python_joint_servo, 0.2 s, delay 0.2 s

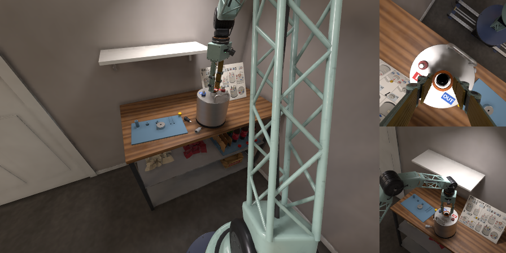R joints 23 30 90 1 61 -50, 758 -307 263, 0 1 -100, -44 90 1, 58. Torso joints 20. Camera 57 176 658, 69 -31 -66, -41 -91 0
arm.servo_j([0.404, 0.517, 1.562, 0.012, 1.072, -0.868])
arm.gripper.move(0.058)
torso.move(0.020)

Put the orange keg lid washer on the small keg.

arm.servo_j([0.402, 0.514, 1.574, 0.008, 1.051, -0.869])
arm.gripper.move(0.048)
